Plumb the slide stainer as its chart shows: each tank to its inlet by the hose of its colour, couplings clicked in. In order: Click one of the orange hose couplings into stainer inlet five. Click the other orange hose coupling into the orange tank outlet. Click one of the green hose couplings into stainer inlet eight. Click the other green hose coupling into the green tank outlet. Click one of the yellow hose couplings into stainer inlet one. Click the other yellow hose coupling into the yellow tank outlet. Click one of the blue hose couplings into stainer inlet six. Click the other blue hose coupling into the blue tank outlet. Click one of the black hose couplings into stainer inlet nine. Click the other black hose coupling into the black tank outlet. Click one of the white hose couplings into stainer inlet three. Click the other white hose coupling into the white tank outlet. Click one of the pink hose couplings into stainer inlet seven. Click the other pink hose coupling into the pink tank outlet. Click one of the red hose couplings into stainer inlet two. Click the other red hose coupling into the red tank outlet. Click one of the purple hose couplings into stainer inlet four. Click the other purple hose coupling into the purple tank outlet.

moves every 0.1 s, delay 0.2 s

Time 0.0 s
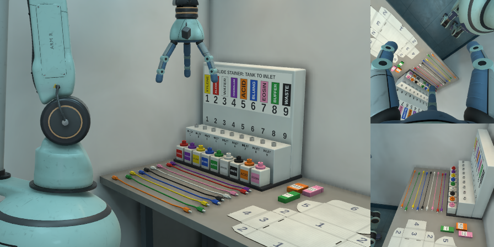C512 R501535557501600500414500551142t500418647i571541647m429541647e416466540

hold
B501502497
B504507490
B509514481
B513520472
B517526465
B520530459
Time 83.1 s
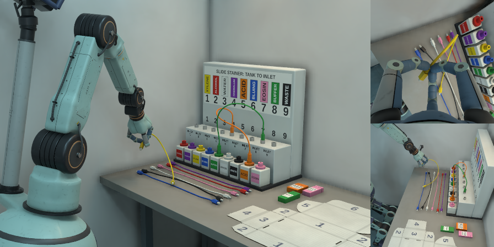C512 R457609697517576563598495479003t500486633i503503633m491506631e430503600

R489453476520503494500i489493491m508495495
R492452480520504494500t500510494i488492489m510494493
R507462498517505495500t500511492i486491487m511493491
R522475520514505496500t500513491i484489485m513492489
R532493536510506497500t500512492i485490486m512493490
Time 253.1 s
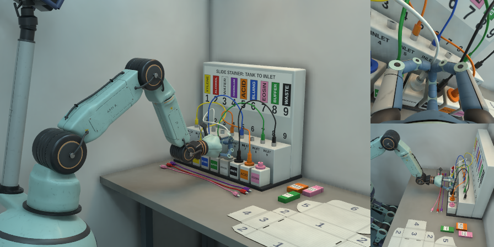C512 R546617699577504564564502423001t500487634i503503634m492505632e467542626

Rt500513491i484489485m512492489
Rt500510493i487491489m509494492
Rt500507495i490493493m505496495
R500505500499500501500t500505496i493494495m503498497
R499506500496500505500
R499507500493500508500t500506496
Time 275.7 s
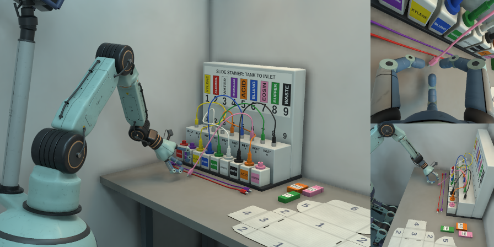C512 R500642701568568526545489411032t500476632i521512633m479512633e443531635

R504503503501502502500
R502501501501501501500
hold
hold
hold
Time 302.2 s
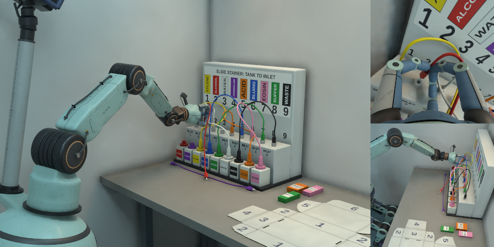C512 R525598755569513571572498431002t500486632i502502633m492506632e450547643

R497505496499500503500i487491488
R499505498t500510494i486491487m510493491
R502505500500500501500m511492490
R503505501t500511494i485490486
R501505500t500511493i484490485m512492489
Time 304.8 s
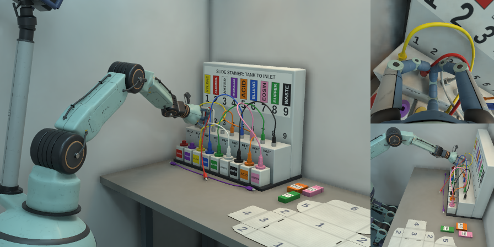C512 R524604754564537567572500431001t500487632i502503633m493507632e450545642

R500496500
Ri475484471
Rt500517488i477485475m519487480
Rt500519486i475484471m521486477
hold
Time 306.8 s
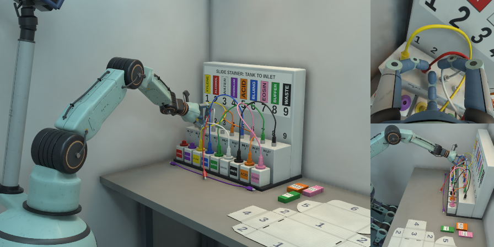C512 R521602752564539567572500431019t500484633i519510632m486508632e448540639

R493499495502500497500i495497500
R494498496503500497500t500503498i497498498m504498498
R494498497503500496500t500500499i498499500m501500500
R493498496503500496500i499499500
R492498495504499496500i499500501
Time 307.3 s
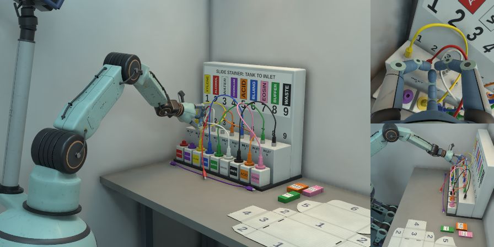C512 R517601749566532568572499430004t500490632i510506632m491505632e447537638

R490498493505499496500
R484498489504500497500
R478497485503501498500
R477497482
R480499483500500500500
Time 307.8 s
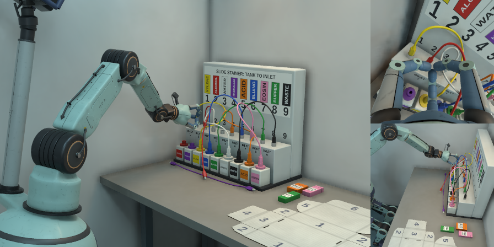C512 R511599745567524570572499431005t500489632i509506633m491506632e444532636

R486500488
R491500493499500501500
R496499497
R499500499499500500500
hold
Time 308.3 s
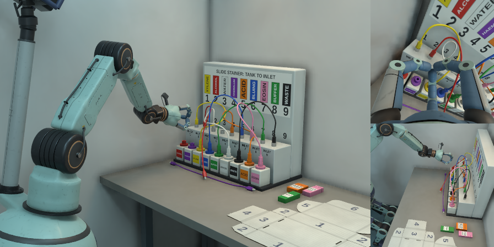C512 R503599738567524570572500431005t500489632i509506633m491506632e441527632

hold
R496500496
R492500491501500500500
R487501484501501500500
R485503476499501500500t500494500i506503499m494503500
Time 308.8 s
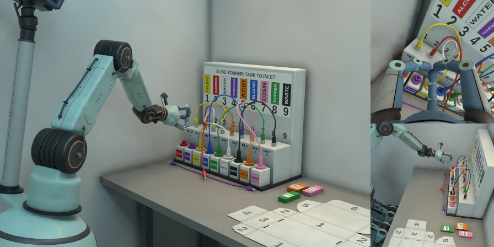C512 R501599736567524570572499431005t500489632i509506633m491506632e440526631

R486508464495501501500t500487500i511506499m488506500
R491514454491501502500i511506500m489506500
R501520450486501503500
R511525449481500503500
R519527455478499504500
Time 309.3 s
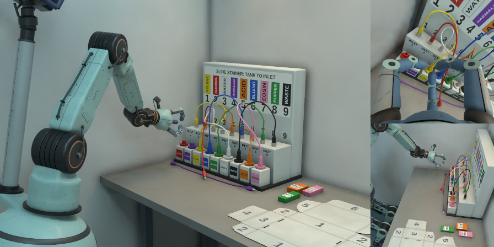C512 R495605716568534565571493430029t500477632i520511632m480511632e438517622

R524528462477497505500
R525527470479495506500
R525525476481494507500
R525523480483492508500
R522520483486490508500
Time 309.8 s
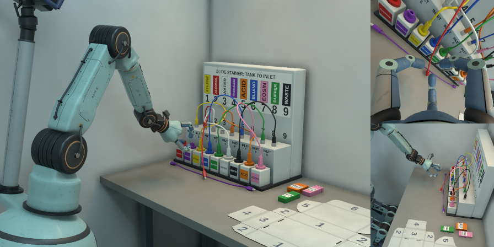C512 R507621696559563551578474442032t500476632i521512633m479512632e444515615

R521519484488488508500
R520517485490488509500
R517517488493487509500
R515517491496486509500
R513517495498485508500
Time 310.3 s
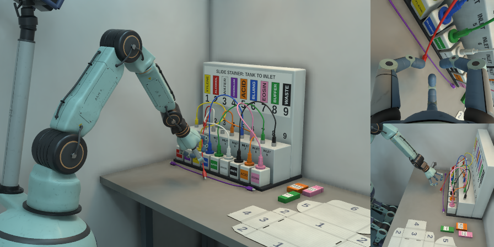C512 R517631688537580547592478467032t500476632i521512633m479512632e453519614

R509517500500483508500
R504516505501482507500
R501514509503481507500
R498513511505481506500
R497511511507482506500
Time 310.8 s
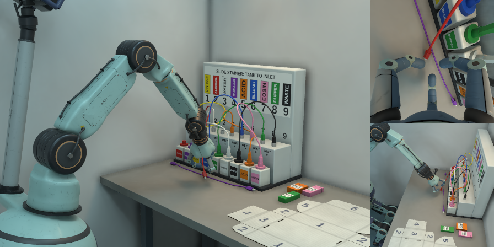C512 R521639688512584553599490494032t500476632i521512633m479512632e465529615

R497508510507485505500
R499505506505490503500
R499502503503495501500
hold
R500501501
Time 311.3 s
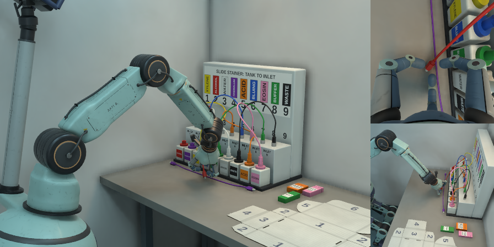C512 R519643693490578562598497520032t500476632i521512633m479512632e472538617

hold
R500500500
R500500500500499501500
R501500502500497502500
R502500504501496502500
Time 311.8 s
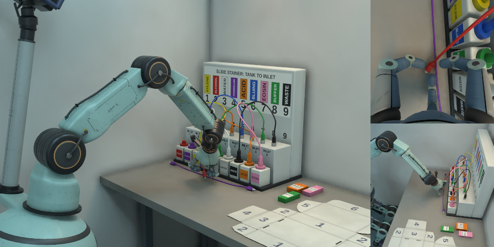C512 R519644694489578562598497521032t500476632i521512633m479512632e472539617

R503500505501495503500
R503501505500495503500
R503502506500495502500
R501504508t500511500i490495500m510495500
R499506508t500502500i497498499m503499499
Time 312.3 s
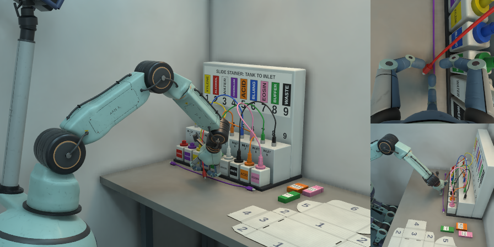C512 R520644696480577561595501530032t500476632i521512633m479512632e476544618

R499506506t500503500i497498500m503498500
R500503504t500503500i495497500m504497500
Rt500503500i496498500m504498500
Rt500503500i495497500m504498500
R500500500500499500500t500504500i495497500m504497500
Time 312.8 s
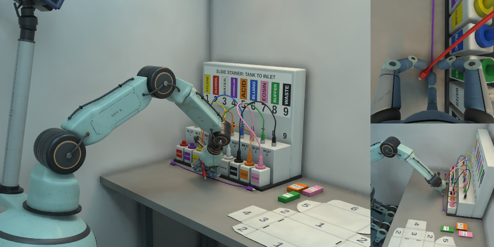C512 R520646699479576561595502530018t500482632i515508633m485509633e476547620

Rm504497500
Rt500499500i495497500m499500500
Ri495497499
Ri494497499
Ri495497499m499500500
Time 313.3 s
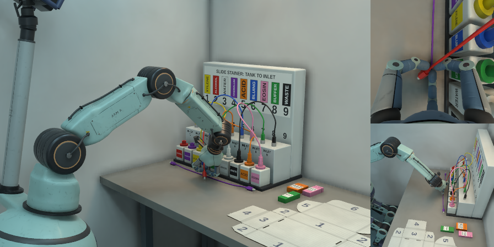C512 R520646699479576561595501531010t500484633i508505633m488507633e476547620

Ri495497499
Ri495497499
Rt500502499i498498498m502499499
Rt500505498i496497496m505497497
Ri496497495m506497496
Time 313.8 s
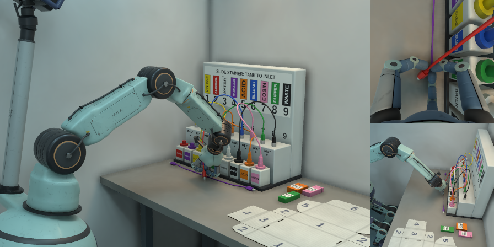C512 R520646699479576561595502531008t500483633i503502634m487507633e476547620

Rt500505498
Rm503498498
hold
hold
hold
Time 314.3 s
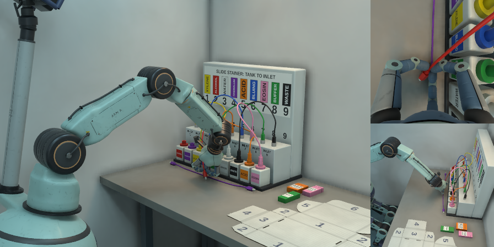C512 R520646699479576561595502531004t500485632i503502632m491506631e476547620

hold
hold
hold
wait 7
R498497500499503499500t500504498i494496495m503497498
R497494500498507499500t500507496i491494492m507495495
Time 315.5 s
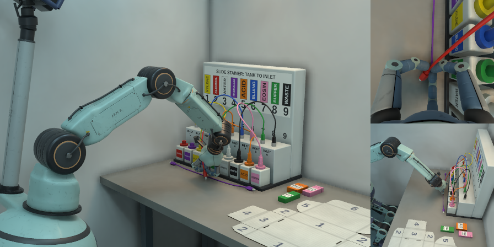C512 R520646699479577561595501531004t500485632i503502632m491506631e476547620

R495489500496512497500t500508495i489493491m508494494
R493485500495516496500t500508495
R491479500495520494500t500509495i488493490m509494494
R489477501496523492500t500511493i486492487m511493491
R488475503498523491500t500513492i484491485m513491489
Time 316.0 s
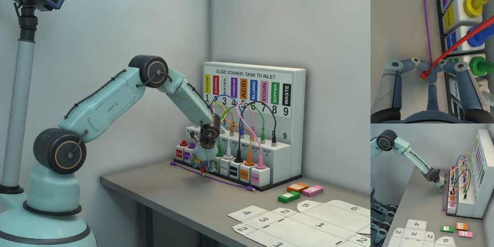C512 R517639699499581558600497507002t500486632i503502632m492506630e467534619

R487475505501522491500t500514490i482489482m515490486
R485475508504521491500t500516489i480488480m517489484
R484476510505520491500t500517488i478487477m519488482
R483477515508519491500
R483479520510517491500t500517488
